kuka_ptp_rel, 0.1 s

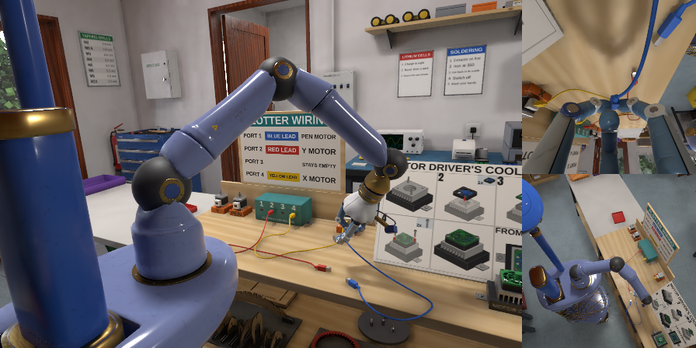R joints 25 50 -28 92 -130 -71 -35, 454 -232 89, 12 50 -86, -76 60 24, 13, tips 0 -4 141, 10 15 144, 18 -10 95. Torso joints 580. Base. Camera -373 -489 485, 83 51 -24, 51 -86 -6

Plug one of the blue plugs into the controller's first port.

PTP_REL {A1 -3.57, A2 -3.47, A3 0.08, A4 5.50, A5 3.20, A6 6.57, A7 1.02}
GRIP(0.0)
